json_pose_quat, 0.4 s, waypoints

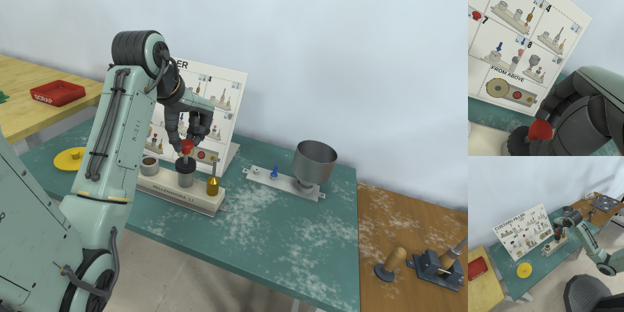R 542 61 181, 0 0 -100, 97 -26 0, 28, tips 20 30 149, 31 77 150, 8 77 149, -13 51 68. Camera 56 -210 545, 78 23 -58, 36 -93 11
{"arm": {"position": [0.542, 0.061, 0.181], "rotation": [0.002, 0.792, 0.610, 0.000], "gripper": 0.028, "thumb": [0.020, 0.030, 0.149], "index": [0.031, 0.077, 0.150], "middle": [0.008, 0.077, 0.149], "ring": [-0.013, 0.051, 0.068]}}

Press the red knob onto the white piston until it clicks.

{"arm": {"position": [0.541, 0.061, 0.171], "rotation": [0.001, 0.792, 0.611, 0.000], "gripper": 0.012, "thumb": [0.020, 0.040, 0.147], "index": [0.030, 0.072, 0.149], "middle": [0.008, 0.072, 0.147]}}
